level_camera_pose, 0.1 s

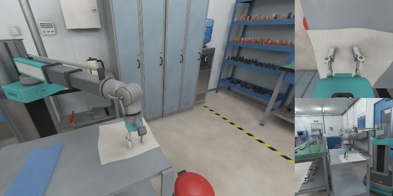R -52 398 401, 7 99 -14, -90 0 -44, 40. Camera 1310, -1 46 89, 100 3 0
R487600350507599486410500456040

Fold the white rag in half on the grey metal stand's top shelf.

R489600351509599485414500448050
